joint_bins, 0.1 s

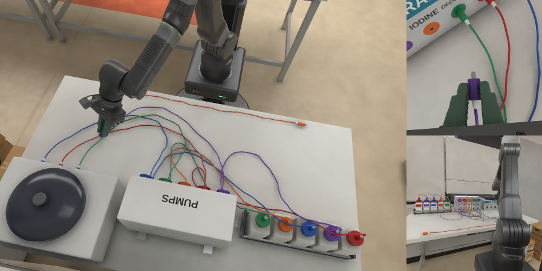R joints 24 32 83 -6 36 10, 579 -313 116, 42 -25 -87, -50 -86 0, 14. Torso joints 347. Base. Camera 967 61 972, -46 -4 -89, -20 98 6

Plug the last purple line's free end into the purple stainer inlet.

125 134 119 142 132 103 0 128 128 128 128
